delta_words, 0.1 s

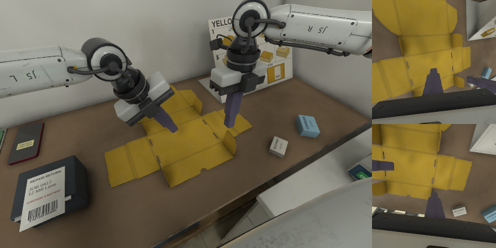R 126 349 334, 2 99 -10, 89 3 45, 0. L -40 366 330, 39 90 20, 80 -44 41, 0. Base. Camera 439, 0 73 68, 100 0 0

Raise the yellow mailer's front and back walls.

R right 19 down 4 near 48 tipnear 2 tipright 2 L right 11 down 40 near 1 tipaway 3 tipright 6 open 1 B500500500
